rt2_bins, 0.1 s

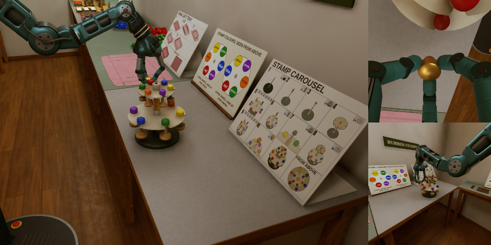R 594 161 1035, -1 0 -100, -100 5 1, 24, tips 0 -20 152, 17 10 152, -18 10 151. Base. Camera 684 -902 1451, 4 87 -49, 100 -3 2

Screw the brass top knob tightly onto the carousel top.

0 132 117 141 128 128 125 239 128 128 128 128 128 128 128 128 128 128 128 128
